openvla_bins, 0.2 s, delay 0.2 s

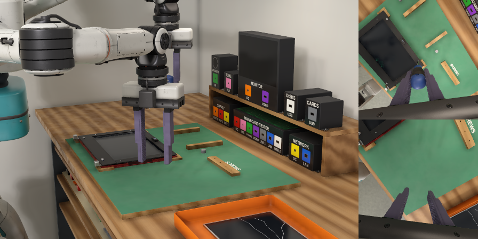R -54 83 1226, 2 97 25, 95 6 -30, 50. L -29 -72 1455, 2 97 26, 100 1 -9, 31. Base. Camera 489, -2 -97 -25

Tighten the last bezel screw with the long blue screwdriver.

128 128 128 128 128 128 99 128 128 128 129 213 150 1 128 128 128
